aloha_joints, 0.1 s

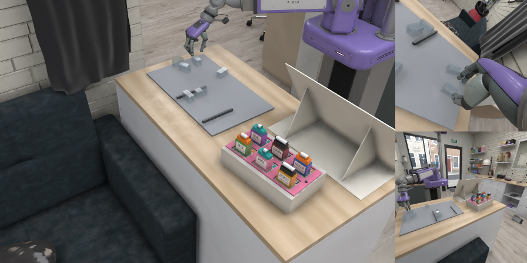R joints 43 84 29 27 -57 -49, 531 -339 956, 0 0 -100, 100 -6 0, 36, tips 15 22 122, 24 73 123, 6 73 123, -9 31 78, -18 32 70. Torso joints 709. Base. Camera 1453 959 1869, -44 -61 -65, -82 58 1
[0.755, 1.467, 0.029, 0.478, -0.993, -0.858, 0.39, 0.015, 0.022, 0.122, 0.024, 0.073, 0.123, 0.006, 0.073, 0.123, -0.009, 0.031, 0.078, -0.018, 0.032, 0.070, 0.709, 0.000, 0.000, 0.000]

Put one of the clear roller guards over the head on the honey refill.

[0.756, 1.450, 0.031, 0.487, -0.983, -0.877, 0.39, 0.014, 0.022, 0.121, 0.024, 0.074, 0.123, 0.006, 0.073, 0.123, -0.009, 0.031, 0.078, -0.017, 0.032, 0.070, 0.709, 0.000, 0.000, 0.000]
